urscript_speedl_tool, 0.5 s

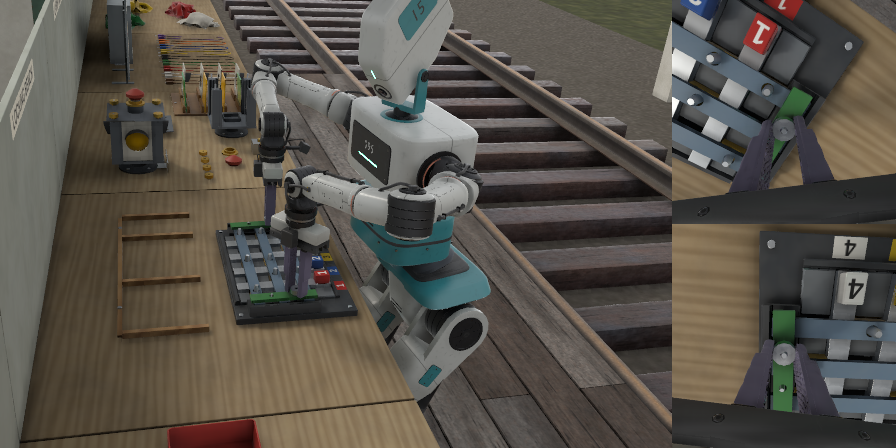R -113 891 1810, 0 100 0, 15 0 -99, 25. L -26 890 1463, 0 100 0, 80 0 -60, 25. Base. Camera 953, 3 44 90, 100 -7 0

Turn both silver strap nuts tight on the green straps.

speedl(in_tool([0.000, -0.001, 0.000, 0.00, 0.00, 0.01]), a=5) # right
rq_move(179) # right
speedl(in_tool([0.000, -0.001, 0.000, -0.01, 0.00, 0.00]), a=5) # left
rq_move(179) # left
set_base([0.000, 0.000, -0.002])
